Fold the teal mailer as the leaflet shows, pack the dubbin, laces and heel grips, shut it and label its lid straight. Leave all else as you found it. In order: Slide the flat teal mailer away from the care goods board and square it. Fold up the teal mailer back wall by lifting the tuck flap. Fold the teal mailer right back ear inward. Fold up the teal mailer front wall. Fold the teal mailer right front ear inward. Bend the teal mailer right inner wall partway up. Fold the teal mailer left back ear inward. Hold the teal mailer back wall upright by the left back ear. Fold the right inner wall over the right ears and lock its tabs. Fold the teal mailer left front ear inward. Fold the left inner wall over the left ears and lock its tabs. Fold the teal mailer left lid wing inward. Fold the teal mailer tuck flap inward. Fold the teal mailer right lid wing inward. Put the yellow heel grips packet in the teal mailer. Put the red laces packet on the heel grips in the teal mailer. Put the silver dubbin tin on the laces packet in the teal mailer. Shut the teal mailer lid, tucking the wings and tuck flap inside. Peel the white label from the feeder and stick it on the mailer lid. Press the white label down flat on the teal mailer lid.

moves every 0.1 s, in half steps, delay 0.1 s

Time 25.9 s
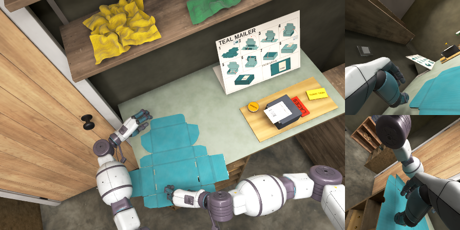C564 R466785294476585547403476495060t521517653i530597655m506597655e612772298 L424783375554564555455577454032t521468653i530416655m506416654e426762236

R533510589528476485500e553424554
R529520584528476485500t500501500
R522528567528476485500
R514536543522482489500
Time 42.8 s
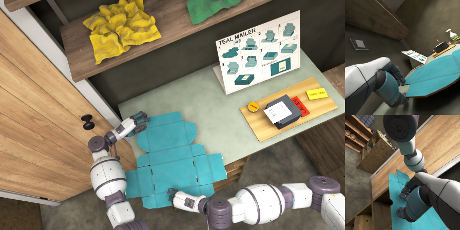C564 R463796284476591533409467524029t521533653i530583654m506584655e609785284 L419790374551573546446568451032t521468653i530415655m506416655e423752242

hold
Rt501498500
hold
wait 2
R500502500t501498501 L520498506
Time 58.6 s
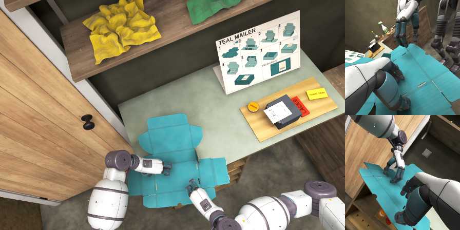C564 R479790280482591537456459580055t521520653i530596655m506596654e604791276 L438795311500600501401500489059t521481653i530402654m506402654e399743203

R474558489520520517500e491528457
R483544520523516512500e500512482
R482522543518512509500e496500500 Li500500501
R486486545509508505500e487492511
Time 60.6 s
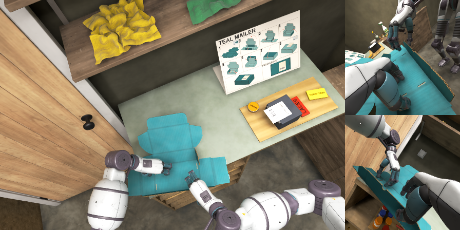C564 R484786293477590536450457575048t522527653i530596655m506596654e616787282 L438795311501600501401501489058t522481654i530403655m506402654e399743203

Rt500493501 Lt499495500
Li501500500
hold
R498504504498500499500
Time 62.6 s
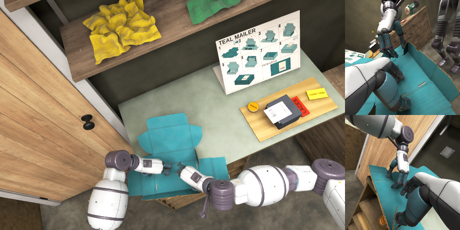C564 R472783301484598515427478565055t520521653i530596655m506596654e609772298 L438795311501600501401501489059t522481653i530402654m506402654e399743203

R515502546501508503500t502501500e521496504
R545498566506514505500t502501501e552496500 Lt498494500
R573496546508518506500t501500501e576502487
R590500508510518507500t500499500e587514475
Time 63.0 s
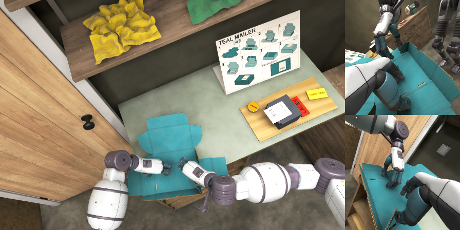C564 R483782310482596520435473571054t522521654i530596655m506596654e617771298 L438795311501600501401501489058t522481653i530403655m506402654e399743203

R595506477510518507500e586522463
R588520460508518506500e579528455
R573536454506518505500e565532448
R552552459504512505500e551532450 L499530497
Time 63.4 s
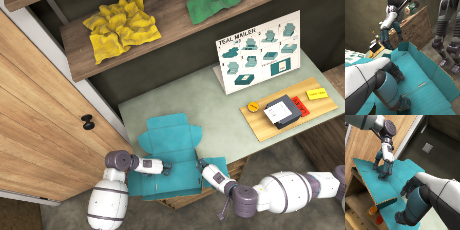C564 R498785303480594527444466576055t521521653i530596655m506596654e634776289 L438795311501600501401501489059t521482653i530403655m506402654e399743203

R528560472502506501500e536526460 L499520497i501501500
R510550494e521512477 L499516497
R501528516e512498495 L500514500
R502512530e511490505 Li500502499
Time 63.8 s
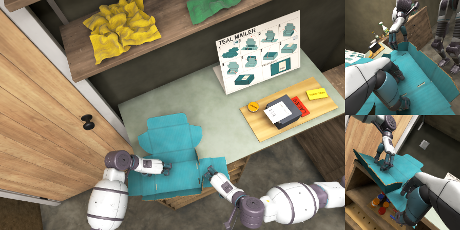C564 R502794302480594529446465577055t521520653i530596655m506596654e639779284 L437795311501600500401501489058t521480653i531402655m506402654e398743202

R504506536e513486509
R506502537e513484509
R505502539e513484509 Lt500496500i500499500
R512504524504496505500e530488498 L500518500t500497500
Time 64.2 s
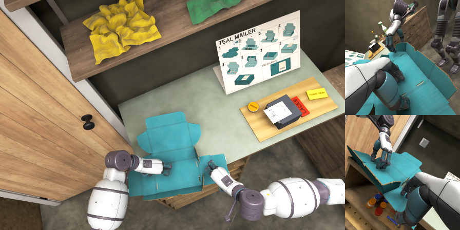C564 R503794308480594528446466577055t522520653i530596655m506596654e642776286 L438795311500600501401500489055t520479653i530405654m506402654e398743202

R528502499514490512500e567488478 L500528500t501498500
R535500480520486515500 L501532498t501499500i499499500
R523502485 Lt501500500
R505504496 Lt501500500i499498501
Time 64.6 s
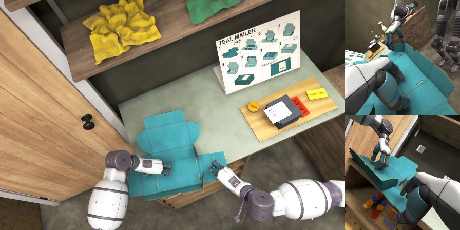C564 R509794306472589536444454569055t521520653i530596655m506596654e653774282 L438795311500600501401500489055t519479653i530405654m506403654e399743203

Lt502500500
Li500496501
Lt503501501i500496501
L500532500
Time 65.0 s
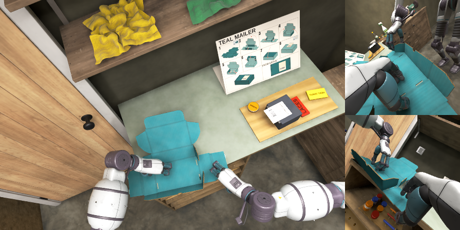C564 R508794306472589536444454569055t521520653i530596655m506596654e653774281 L438795311501600501401501490055t520479653i530405654m506402654e399743203

R501504503 Lt503502501i500496501
Lt503502501i500495501
Lt503502501i500494501
Lt504503501
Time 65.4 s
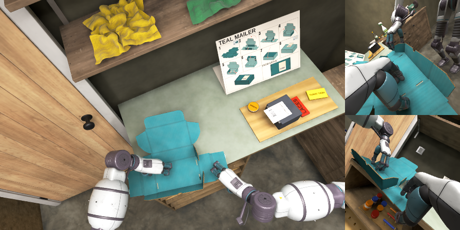C564 R509794306472589536444454569055t521520653i530596655m506596654e654774281 L438795311501600501401501490055t520479653i530405655m506402654e399743203

Li500493501
R499502502502500501500
R518506496510500507500 Lt504504501
R539510491519500516500 Li499492501
R530514511519500516500 Lt504505501
R506510541512500511500e523494490 Lt504506501i499492500
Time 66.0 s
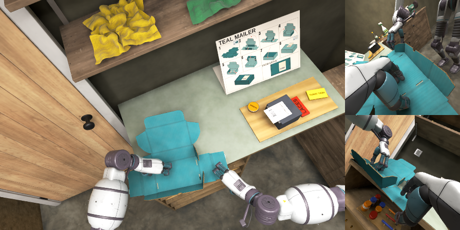C564 R514795306465583544448444564055t521520653i530596655m506596654e663775274 L438795311501600501400501490055t520480653i530405655m506402654e399743203

R484478553506498505500e497482523 Li499490500
R477440536504496502500e489474539
R471414512502490501500e482470547
R465412502502484501500e479466550 Lt504506500
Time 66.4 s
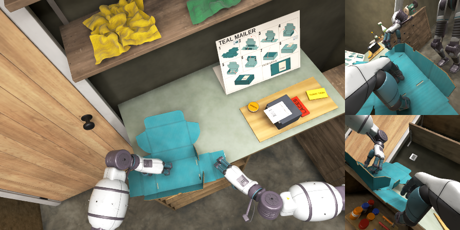C564 R510785312461580546448440561056t522519653i530596655m506596654e661771280 L438795311500600501400500490057t521480653i529402654m506402654e399743203

R452418498502482501500e471468552
R439426496501480503500e456472554 Lt505507500
R426438491501480503500e443480554 Lt505506501i500493501
R418450489501480503500t500502501e434488549 Li501493501
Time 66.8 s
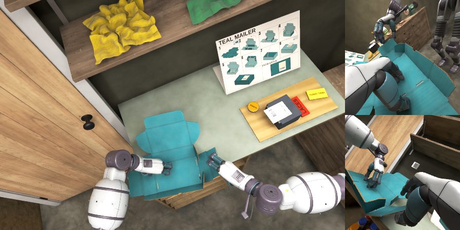C564 R501771311455579542442439553056t521519653i530596655m506596654e653765291 L438795311501600501400501490058t521480653i529402654m506402654e399743203

R409464489501480503500e426492543 Lt505507501
R407480488501480503500e425496536
R429492493501486503500t500503500 Lt504507501
R463502497500492500500t500504499i500498500m500499500
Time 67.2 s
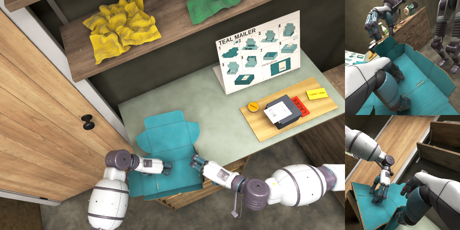C564 R483764308449578536436437544056t521519654i530596655m506596654e639764299 L438795312501600501400501490058t522480653i530403655m506402654e399743203

R522516505497496496500t501506499i500495500m500495500
R572530508495500493500t501509499i500491500m500492500e582474484
R600548507491502491500t501510500i500489500m500490500e609472471 Lt504508501
R598554494491502491500t500498500i500489500m500489500e603474465 Li500494500
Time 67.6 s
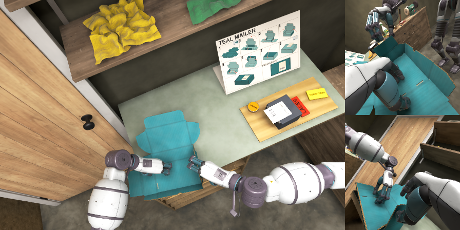C564 R493769308451581534433441545039t521528653i530587655m506588654e651760296 L438795312501600501401501490058t522480653i530403655m506402654e399743203

R569534461492500489500i500494500m500489500 Lt503508501
R534500434492500489500i500494500m500495500
R480474443491502486500t501500500i500498500m500499500 Lt503508501
R435470473491502486500t501509499i500495498m500500499e395506552 Li500493501
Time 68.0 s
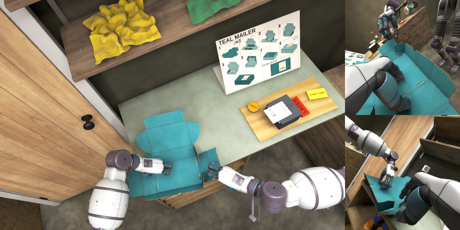C564 R503771298457585529430448548035t521523653i530579655m506579654e656760294 L438795311500600501401500490058t521481653i530403654m506402654e399743203

R402478506491502486500t500502500i500498500m500499500e369498563 Li500493501
R393494528491500486500t500504500m500498500e372494556 Lt504508501
R401514548493500487500t500504501e392494539
R413532561494500490500t500509500e416494527
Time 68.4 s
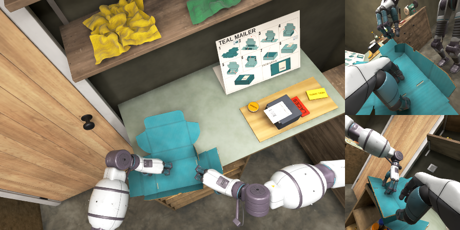C564 R486768300464590525426456551029t522528653i530577655m506578654e631759305 L438795311501600501401501490058t521480653i530402655m506402654e399743203

R429552563494496490500t500506500e445490519
R443566554494488490500t500506500e468488515
R459582540494476490500t500505499i500496499m500498500e491484513 Lt504509501
R472592528494468490500t501513497i500491497m500495499e503482511 L497530496i500494500
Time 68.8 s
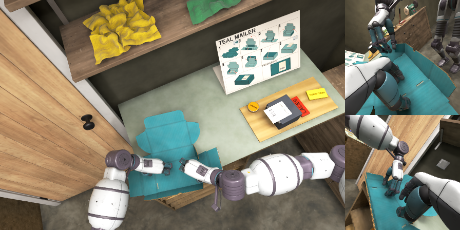C564 R473779311470593520420464549020t522536653i530577655m506578654e623756308 L438795311501600501401501490058t521481653i530402655m506402654e399743203

R485582517495476493500t499501500i500501500m500500501e509490505 L497498496
R494556508496488498500t499498501i500504501m500502501 L493462496500498496500t502505500i500498500m500501500
R499540502 L469446495507498486500t499494499i500508500m500505500
R504532497m500501500 L445450489513498475500t497490499i500511500
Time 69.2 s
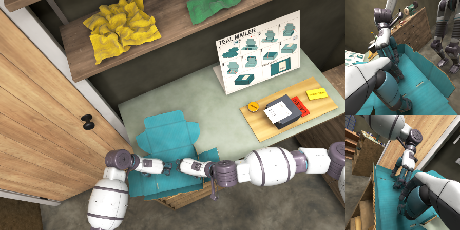C564 R470793313472595513413469538016t521540653i530576655m506577655e623755309 L437791311502600501401502490066t524487654i530399655m506403654e397741202

R504530497 L430476487516498468500t498489499i500510500m500505500
L426486496517500466500t499496500i500504500m500504500
R495526504t501492503 L427496505516500468500t500497500i500503500
Rt502490503 L432500514514500469500t500497500m500502500
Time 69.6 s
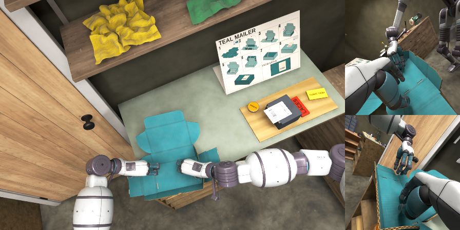C564 R470794313472595513413469538012t520544651i530577655m506577655e624756308 L423784310526596514404527491046t521476653i530409655m506410654e397742196

R498526504500500500500t502490503 L441502523516498470500t500492499i500507499m500502500
Rt502489503 L449504534516498468500t499500500i500501500m500501500
Rt502488503 L461506541516500468500t499500500i500499500e522522549
Rt502487503 L473510547516500470500t500502500
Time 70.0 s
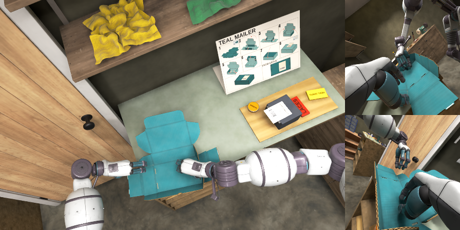C564 R470793313472595513413469537013t520544652i530577655m506577655e624756308 L414783315544587523412546494040t521472653i530413654m506411654e401747203

Rt503486504 L480512553515500472500
Rt503485504 L484516553515498472500
Rt503484504 L491514538510498480500
Rt503483503
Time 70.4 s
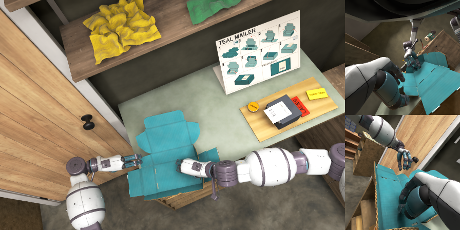C564 R470793313472595513413469537013t521543652i530577655m506577655e624756309 L412784325561573532423564499042t521473653i530411655m506411654e407751216

Rt503482503
Rt502482503
Rt502481503
hold
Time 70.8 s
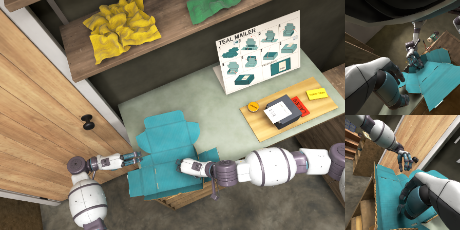C564 R470793313471595513413469537014t521542652i530577655m506577655e624756309 L412785326561572533424565500042t521473653i530411655m506411654e407751216

Rt503480504 L497504505
L497506505
Rt503479504
hold
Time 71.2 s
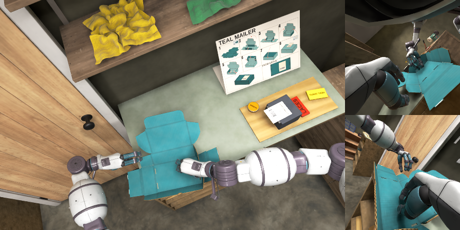C564 R470793313471595513413469537015t521542653i530577655m506577655e624756309 L412785326561572533424565500042t521473653i530411655m506411654e407751217

Rt503478503
Rt503477503
L505510503504504500500
Rt503476503 L523526503514512503500
L541536503519514503500
Rt503476503 L551526506512510502500
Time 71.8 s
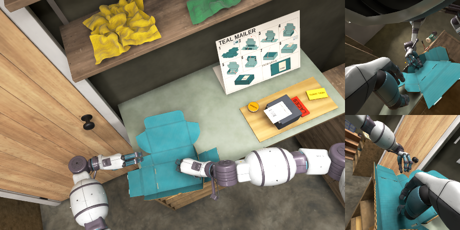C564 R470793313471595513413469537016t521541653i530577655m506577655e624756309 L416789326562570535423563509042t521473653i530411655m506411654e409754218

L544506502
Rt503475504 L529484488e488504462
L518472469e477498443
L522470453e476500429
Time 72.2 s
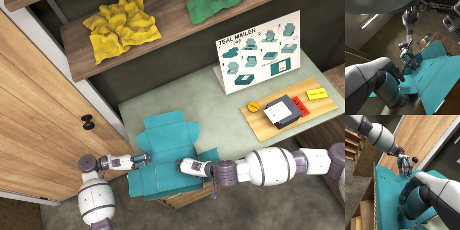C564 R470793313471595513413469537016t522540653i530577655m506577655e623756309 L423787324562570535423563512043t521474653i530411655m506411654e408756211

Rt502474503 L534476452t500499501e481504427
L547484461
L557490477499498502500t501500500i500503500m500502500
Rt503474503 L558502496492490512500i500507500m500506500
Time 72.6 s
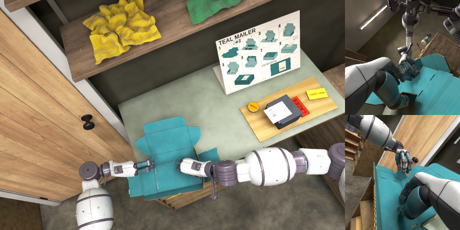C564 R470793313471595513413469537017t521540653i530577655m506577655e623756309 L432783316561571535422562511043t520474654i530411655m506411654e405756198

L552512509487482520500i500510500m500509500
L545518517485478524500i500511500m500511500
L538524522485478524500i500506500m500505500
L532530530484478523500i500504500m500505500
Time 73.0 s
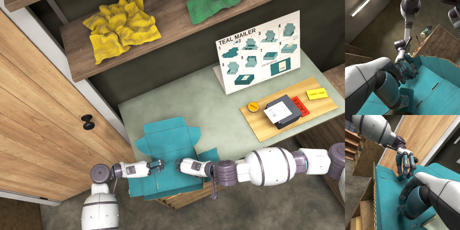C564 R470793313471595513413468537017t521540653i530577655m506577655e623756309 L441786318544583535413549494032t521475653i530423655m506422654e402754192

L526532533487480520500t501494500i500502499m500500499e494486508
L514522525494488512500t501491499i500504498m500501499
Rt503473503 L504514513498496504500t501490499i500505499m500501500
Rt503473502 L500510509t500492499i500505499m500502500
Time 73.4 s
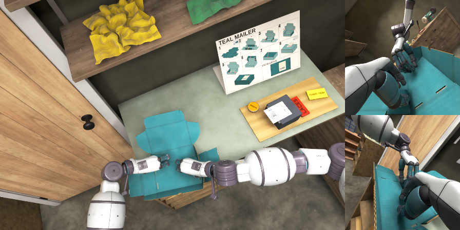C564 R470793313471595513413468537017t522540653i530577655m506577655e623756309 L445790322532589533409539483024t522469653i530426653m506423653e401753193

L494498504i500498500m500499500
L477472488t499499501i500491501m500495500
L455448482m500495501
L438442497t499501501
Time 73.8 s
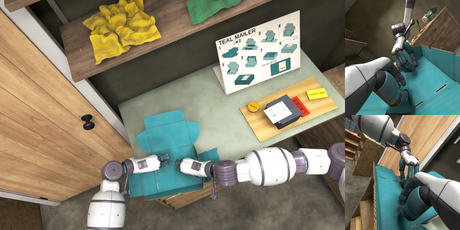C564 R470793313471595513413469537017t522539652i530577655m506577655e623756309 L442787321533589533410539483021t522464653i530423654m506421654e400750191

L441454519496500503500
Rt503474504 L462472530486500513500
Rt503475504 L484486528476502524500e491460556
L494490524474502529500
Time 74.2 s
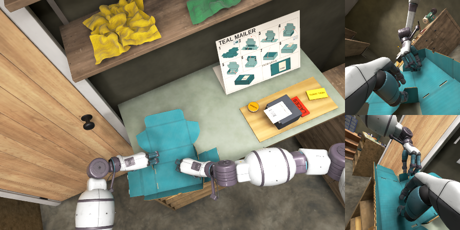C564 R469793313471595513413469537018t521539652i530577655m506577655e623756309 L432779324528592528408533482025t521465653i530420654m506419655e398744199

L493490521474500529500
L494492520472500528500
L493492521472500528500
L493492521473502531500
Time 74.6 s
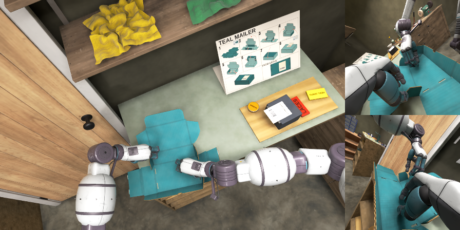C564 R470793313471595513413468537017t522540652i530577655m506577655e623756309 L430777327506600507403507478025t521464653i530420654m506419655e399738212

Rt503475504 L495494522473502531500
L493492521474500529500
L494494520476500524500
hold
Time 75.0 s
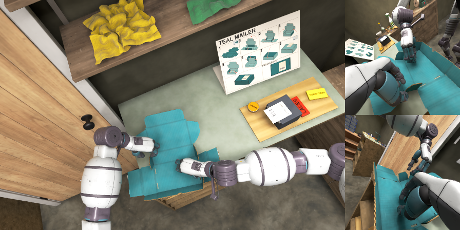C564 R470793313471595513413469537016t522540653i530577655m506577655e623756309 L428775330486598490403484480025t521464653i530420654m506419655e402732225

L497502505495500504500
L496504500499500502500
L497502501
hold
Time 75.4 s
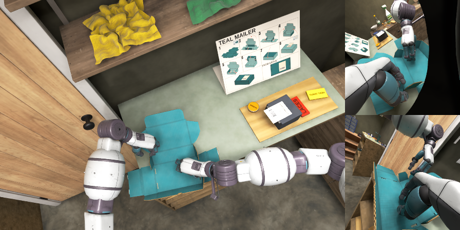C564 R470793313471595513413469537017t521540653i530577655m506577655e623756309 L428775330483598488404481480025t521464653i530420654m506419655e403732227

Rt503475503
L499504502
L504518502490500497500
L508536502476500494500
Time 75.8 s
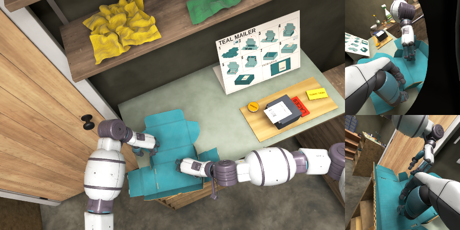C564 R470793313471595513413469537017t522540653i530577655m506577655e623756309 L428775330483598487404481481025t521464653i530420654m506419655e403732228

L512546495473500495500
L511544488479500496500e512508515
L507540474488500498500
Rt502475502 L504534466490500497500t500498500m500501500
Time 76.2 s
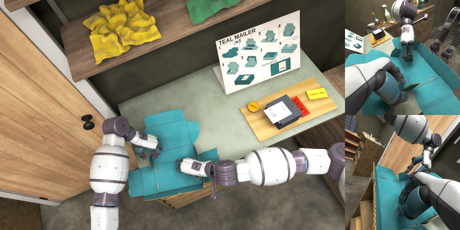C564 R470793313471595513413469537017t522540653i530577655m506577655e623756309 L430783328487595472403481484025t521464653i530420654m506419655e406734232

L505524473494500499500t500495500i500504500m500505500
L501512489t500494500
L500506500t500495500i500505500m500505500
L500506500t500495500i500505500m500505500
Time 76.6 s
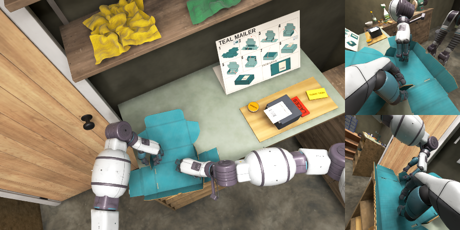C564 R470793313471595513413469537017t521540652i530577655m506577655e623756309 L431787323487594469403481484016t522460653i530423654m506424655e406736230

L501504498t500496500i500505500m500505500
Rt502475504 L499504497t500496500i500505500m500506500
L499504493511500501500t500496500i500505500m500506500
L501504485525500504500t500495500i500505500m500506500
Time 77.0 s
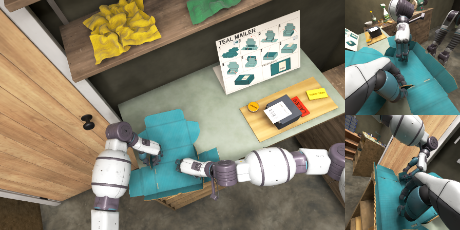C564 R470793313471595513413468537017t522540652i530577655m506577655e623756308 L431787322487594469403481484005t522455653i530429655m506430655e405736228

L501504476535500507500t499500500i500505500m500500499
Rt502476504 L502506470537500508500t500497499i500501500m500502499
L501510471535498507500t501488496i500506497m500505497
L502510474536498505500t503479493i499510495m500509497
